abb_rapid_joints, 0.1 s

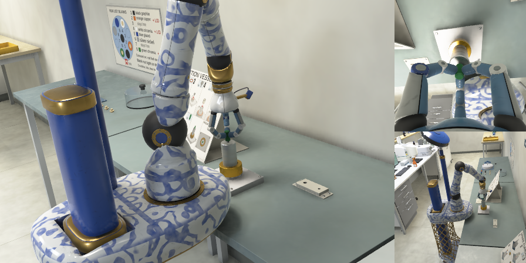R joints -141 -15 -110 134 -20 42 172, 340 132 155, 1 1 -100, -59 -81 -1, 10, tips 0 -14 132, 11 6 132, -11 6 132. Torso joints 587. Base. Camera -465 -1018 715, 49 80 -35, 82 -55 -12
MoveAbsJ [-140.7,-14.5,-110.0,133.8,-20.3,42.5,171.5], vmax, fine, tool0;
g_MoveTo 10.4;
Set_thumb [0.0,-14.3,131.6];
Set_index [10.5,6.0,132.0];
Set_middle [-11.5,6.5,131.8];
Set_torso [587.2];
Set_base [0.0,0.0,0.0];

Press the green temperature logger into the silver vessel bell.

MoveAbsJ [-142.6,-15.3,-111.8,134.2,-21.6,41.5,172.7], vmax, fine, tool0;
g_MoveTo 0.0;
Set_thumb [0.0,-1.9,123.1];
Set_index [-7.6,-4.9,115.6];
Set_middle [7.9,-3.6,115.4];
Set_base [0.2,-0.1,0.0];
